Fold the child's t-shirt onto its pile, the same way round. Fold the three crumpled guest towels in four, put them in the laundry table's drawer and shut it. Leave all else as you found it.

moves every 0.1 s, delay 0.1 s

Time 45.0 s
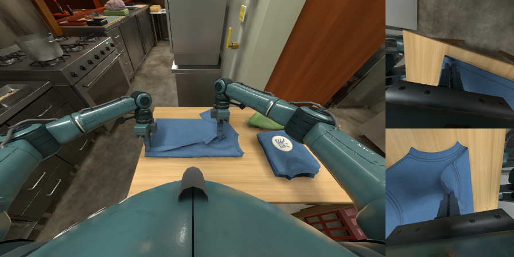C549 R534622340501591458500458409003e580566304 L453627324500591458500542591004e403570292 E500549

R500490489e512489500 L500498495
R500491485e514491498 L500498494
R500492485 L499498493
R500494489 L500499493
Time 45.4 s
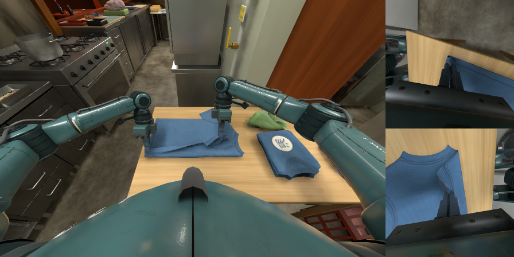C549 R534618335501591458500458409003e585563303 L453626321500591458500542591004e401570290 E500549

R500498494 L500499494
R500502498 L500499496
R500505501 L500500498
R500508503 L500502500
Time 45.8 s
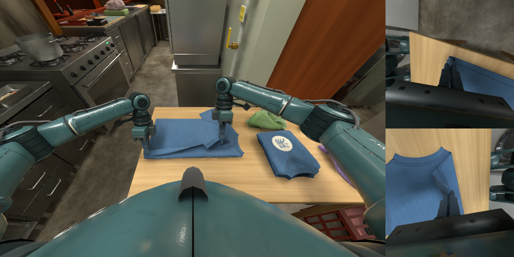C549 R534617333500591458500458409003e586564303 L453626319500591458500542591004e400570290 E500549

R500510504 L500503501
R500511505 L500504502
R500513506 L500504503
R500514508 L500504504
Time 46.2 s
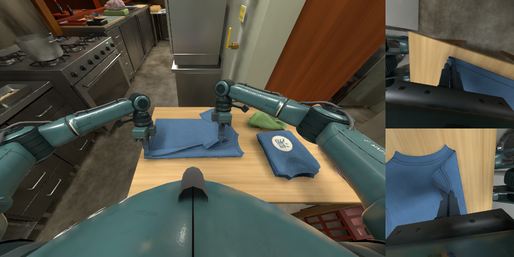C549 R534622335500591458500458409003e584566303 L453627320500591458500542591004e401571290 E500549

R500514509 L500505504
R500513509 L500505504
R500510507 L500503503
R500505504
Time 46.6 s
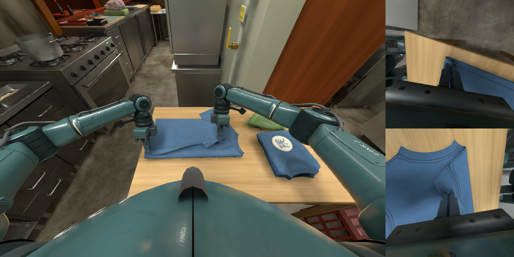C549 R534628338500591458500458409003e580567304 L453629322500591458500542591004e402571290 E500549

hold
L500500500
hold
R500500501
R500500503 L500500501
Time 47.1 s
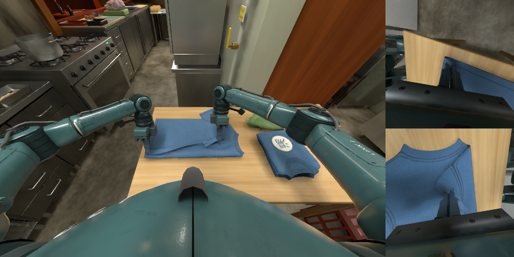C549 R534628339500591458500458409003e579567304 L453629322500591458500542591004e402571290 E500549

R500501505
R500501507 L500501501
R500501507 L500501502
R500501507500501501500 L500501502499500500500
